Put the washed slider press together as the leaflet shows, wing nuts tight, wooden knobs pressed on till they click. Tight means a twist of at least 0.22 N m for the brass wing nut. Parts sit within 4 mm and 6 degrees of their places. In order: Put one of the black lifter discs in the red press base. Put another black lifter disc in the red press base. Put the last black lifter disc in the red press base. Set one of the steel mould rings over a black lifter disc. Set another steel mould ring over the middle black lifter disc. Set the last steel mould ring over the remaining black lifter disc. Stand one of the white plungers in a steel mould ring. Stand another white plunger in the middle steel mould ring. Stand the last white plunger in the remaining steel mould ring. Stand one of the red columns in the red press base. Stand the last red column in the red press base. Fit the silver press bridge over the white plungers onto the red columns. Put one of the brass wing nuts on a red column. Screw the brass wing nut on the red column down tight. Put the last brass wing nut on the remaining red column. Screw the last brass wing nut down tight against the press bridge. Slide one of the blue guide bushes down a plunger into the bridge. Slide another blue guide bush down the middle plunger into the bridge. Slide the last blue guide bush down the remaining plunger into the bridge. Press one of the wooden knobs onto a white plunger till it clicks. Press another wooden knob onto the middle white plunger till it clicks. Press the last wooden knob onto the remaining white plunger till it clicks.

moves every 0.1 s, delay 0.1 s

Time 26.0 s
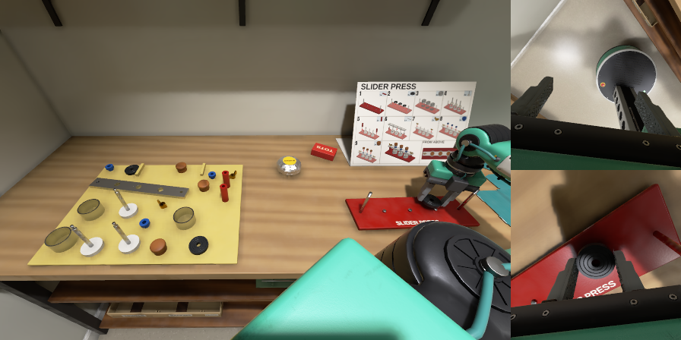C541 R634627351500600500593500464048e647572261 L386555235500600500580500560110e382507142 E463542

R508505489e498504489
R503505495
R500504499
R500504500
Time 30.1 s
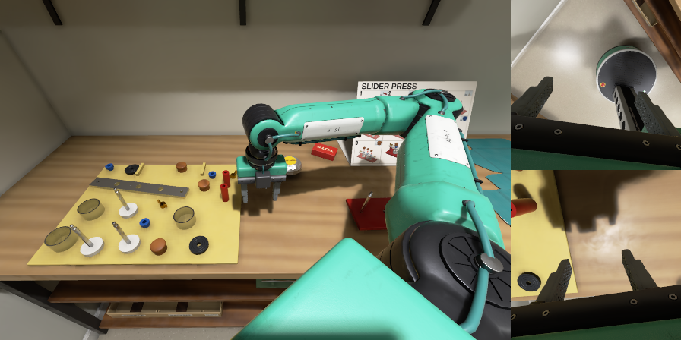C541 R502611341500600500599500510068e593558359 L386555234500600500580500560110e383507142 E463542

R452507475500496501500e437499519
R453508474500496501500e437498514
R456509474500496501500
R461510475500497501500
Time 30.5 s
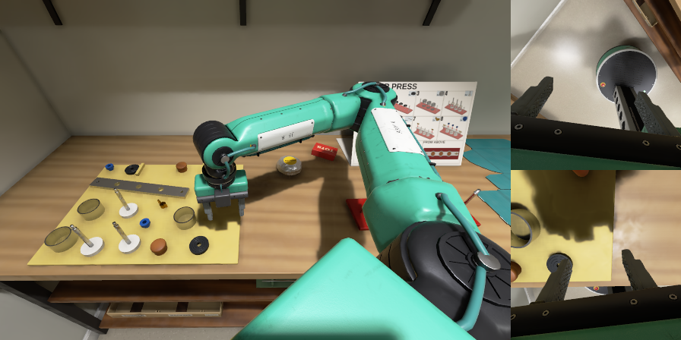C541 R481615330501600500598499517068e564557368 L387554234500600500580500560110e383507141 E463542

R470511480500498501500
R480512486
R489509492499499501500
R495505496
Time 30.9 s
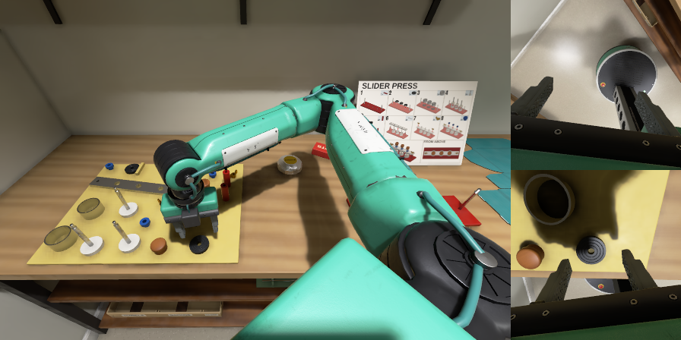C541 R467619322501600500598499520068e545560370 L387554234500600500580500560110e384507142 E463542

R499502498
hold
hold
hold
hold
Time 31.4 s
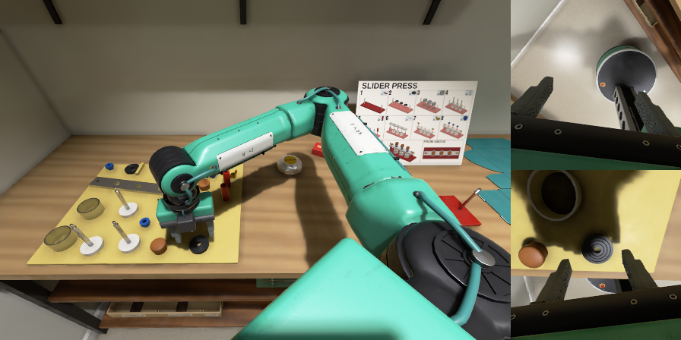C541 R465621321500600500598500521068e543561370 L387554234500600500580500560110e384507141 E463542

hold
R503500500
hold
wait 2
R501505499
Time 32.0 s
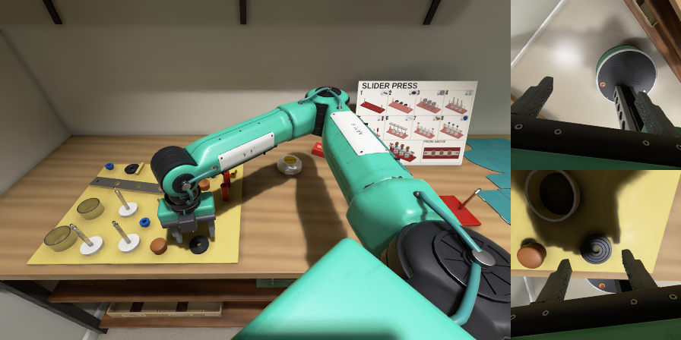C541 R466621321500600500598500521068e544561370 L387554234500600500580500560110e383507141 E463542

R501513499
R502519500
R502521500
R501516500
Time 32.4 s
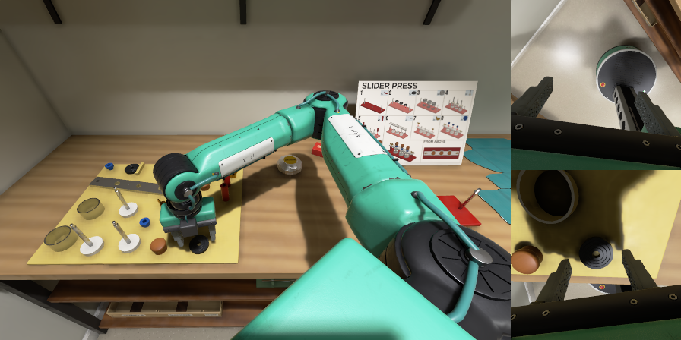C541 R466626321500600500598500521068e544564370 L387554234500600500580500560110e384507142 E463542

R501508499
R501503499
hold
hold
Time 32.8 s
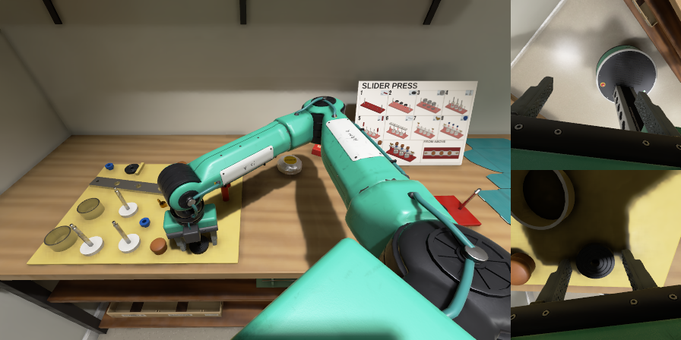C541 R466631321500600500598500521068e544567370 L387554234500600500580500560110e384507141 E463542

R502499500501500500470
hold
R501500500500500500500
hold
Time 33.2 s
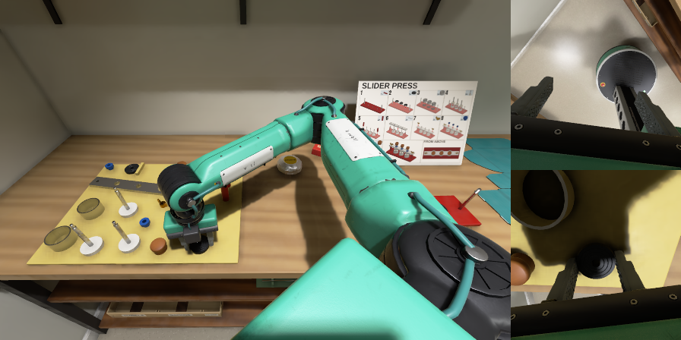C541 R466631321500600500598500521049e544567370 L387554234500600500580500560110e384507141 E463542

hold
hold
R502494500
R504486502e503490500
R512478509e517486501
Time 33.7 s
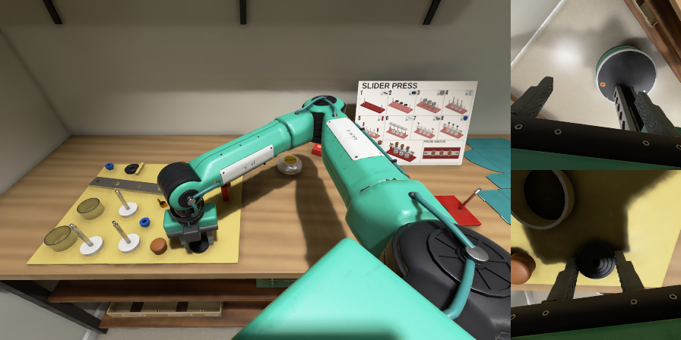C541 R466630321500600500598500521048e544567370 L387554234500600500580500560110e384507141 E463542

R521474516500501500500e530484501
R532477523500502500500
R540480529500502500500
R544483530500503500500
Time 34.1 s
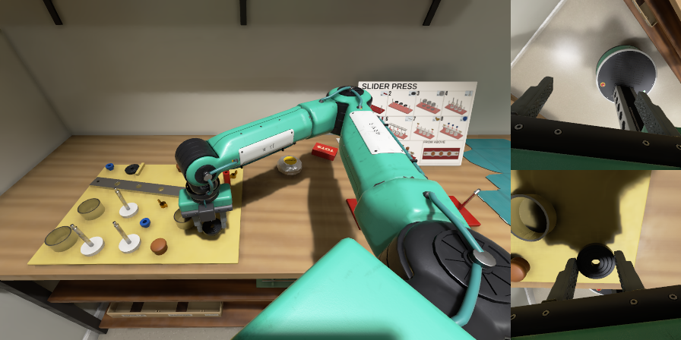C541 R477620329500600500598500519048e557561370 L387555234500600500580500560110e383507141 E463542

R545484529500503499500
R546486527500503499500
R547489526501504500500e558497478
R549493524501504500500e556496473
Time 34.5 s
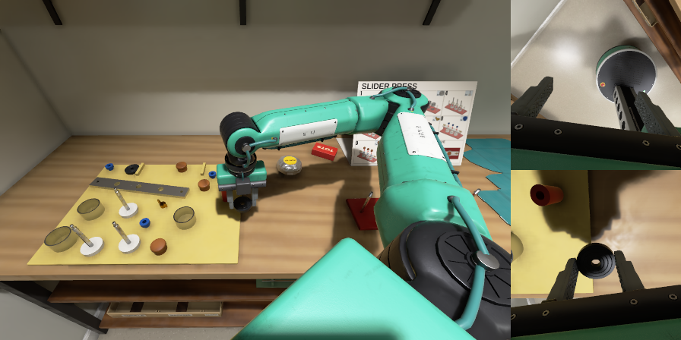C541 R496614342500600500599501515048e583559364 L387555234500600500580500560110e383508141 E463542

R550497522500504499500
R550499520500504499500
R551498519500504499500
R552499517500505499500
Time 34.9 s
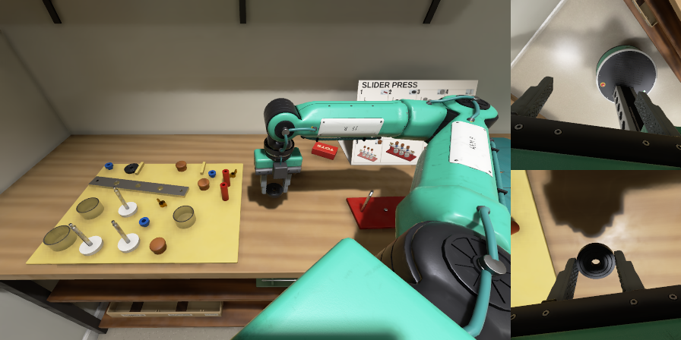C541 R518612351500600500600500509048e608559350 L386553234500600500580500560110e383507142 E463542

R553499514501505500500e543502458
R554500511501504500500
R554500509500504499500
R554500507500505499500
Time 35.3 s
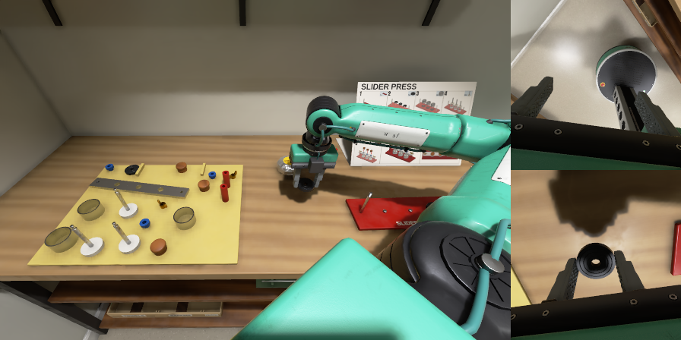C541 R541613357499600500600501502048e627562331 L386555234500600500580500561110e383507142 E463542

R554499505500505499500
R555501503501504499500
R555503501501504499500e520505452
R554506498500504500500e516507453
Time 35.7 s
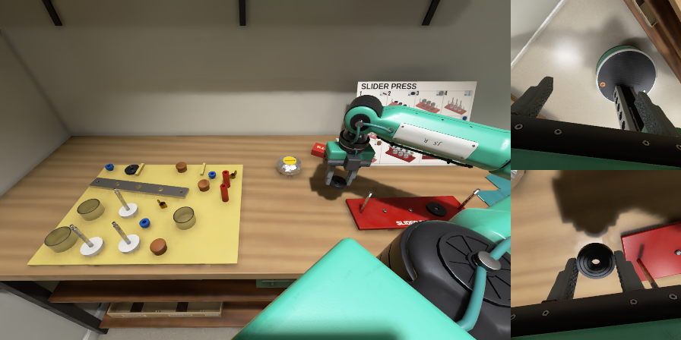C541 R565614359500600500600500495048e640563310 L386555235500600500580500560110e383507142 E463542

R553508496500504500500e513505454
R552509494500503499500e511502455
R551510492500503499500e508502457
R549509491500503499500e505503461
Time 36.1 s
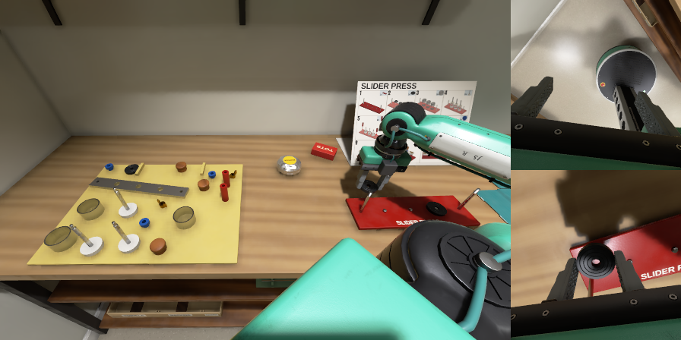C541 R588617358500600500600500490048e646565289 L386554235500600500580500560110e383507142 E463542

R545508491500502500500
R537509491500502500500
R530510492
R521509494
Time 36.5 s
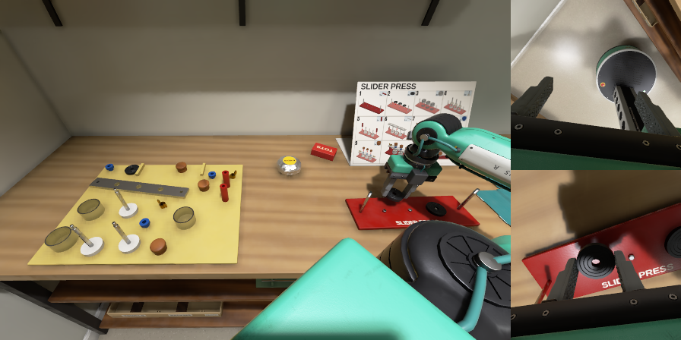C541 R606622354499600500599500487048e648566273 L386555235500600500580500560110e382507142 E463542

R513508496
R508506497
R504504498e500505496
R501501499501501500500e499504500
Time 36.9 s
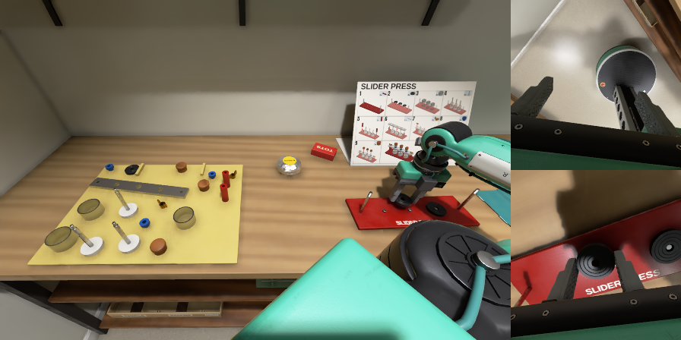C541 R612626353500600500599500487048e648565268 L386555235500600500580500560110e382507142 E463542

hold
hold
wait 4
R499499499
hold
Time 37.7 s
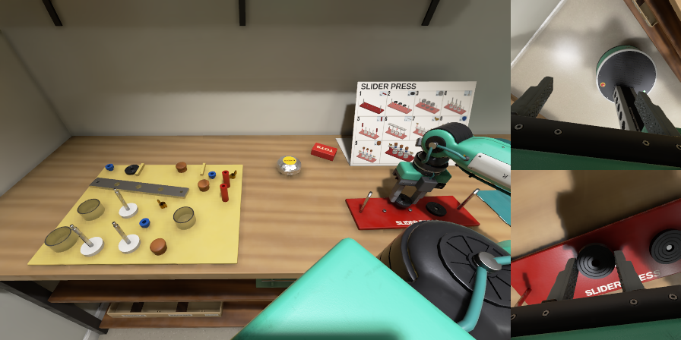C541 R612626353500600500599500486048e648566268 L386555235500600500580500560110e382507142 E463542

hold
hold
R504500495
R509501491
R512502487
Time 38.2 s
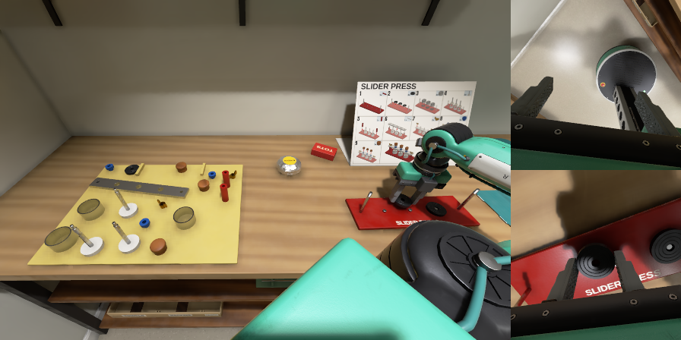C541 R612626352500600500599500486048e648566267 L386555235500600500580500560110e382507142 E463542

R513503486e498503484
R509504491
R503504496
R501504499499500499500
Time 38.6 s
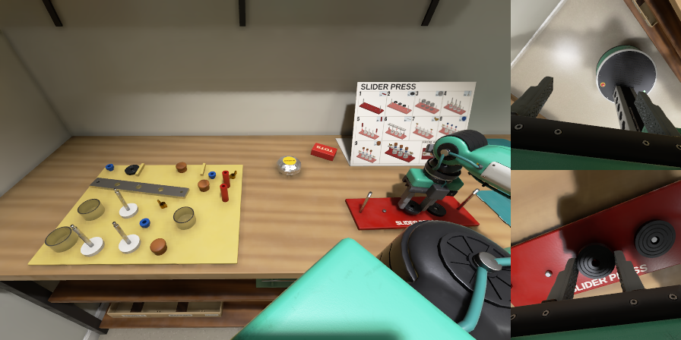C541 R617628348500600501599500486048e647567261 L386555235500600500580500560110e382507142 E463542

R500504499
R500504499500500500500
R500503499
R500502499
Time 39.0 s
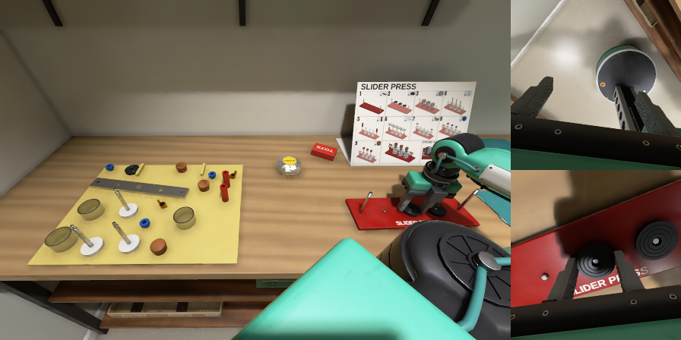C541 R617630347500600500599500486048e647567261 L386555235500600500580500560110e382507142 E463542

hold
hold
R500500500500500500510
hold
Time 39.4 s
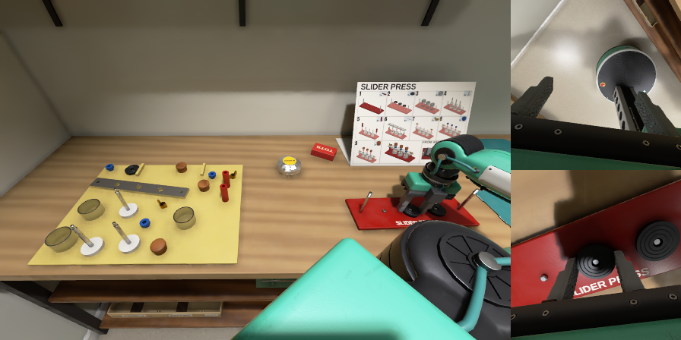C541 R617631347500600500599500486048e647567261 L386555235500600500580500560110e382507142 E463542

hold
hold
R500496499
R499490499
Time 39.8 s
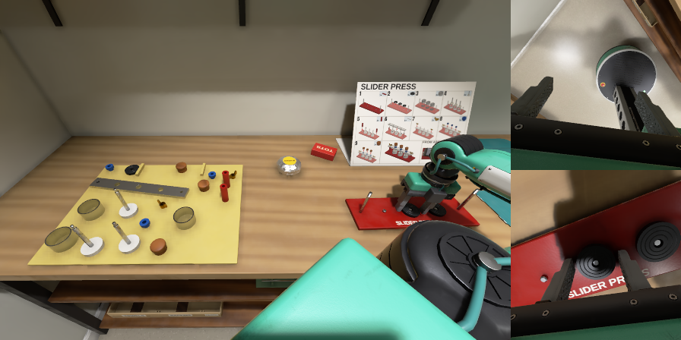C541 R617631347500600500599500486058e647567261 L386555235500600500580500560110e382507142 E463542

R493483501
R484476504500502500500e501499510
R473474508500504500503e501499521
R462476512500506500500e501498532
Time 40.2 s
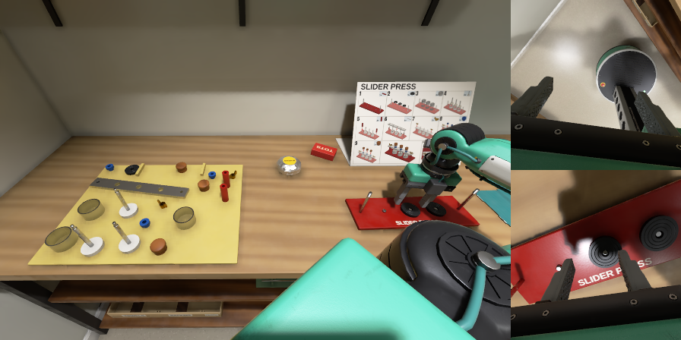C541 R612622349500600500599500484060e647566263 L386555235500600500580500560110e382507142 E463542

R455480514500508500505e500498539
R453482515500510501500e498499543
R453483515500511501500e496497546
R453484514500511501500e493497548
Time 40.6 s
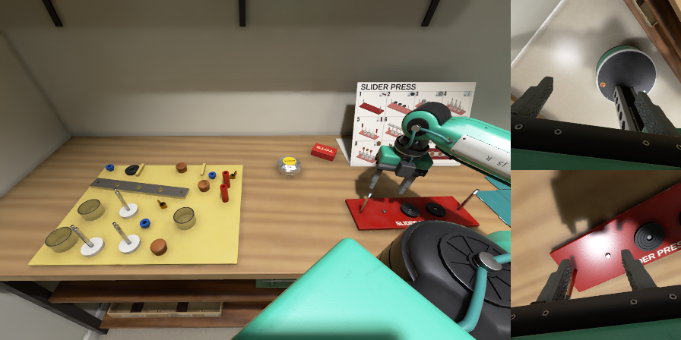C541 R593614355500600500596500471067e648565279 L386555235500600500580500561110e382507142 E463542

R452485514500512501500e489498551
R451486514500513501500e486497552
R451488514500513500500e484498552
R451490515500513500500
